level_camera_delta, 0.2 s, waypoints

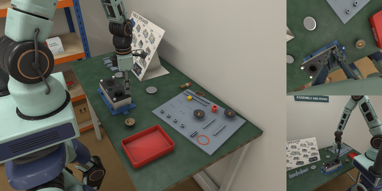R -91 531 730, 0 100 0, 24 0 -97, 11. Base. Camera 635, -2 62 79, 100 3 0

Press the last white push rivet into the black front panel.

R500509500501500500489 B500500500
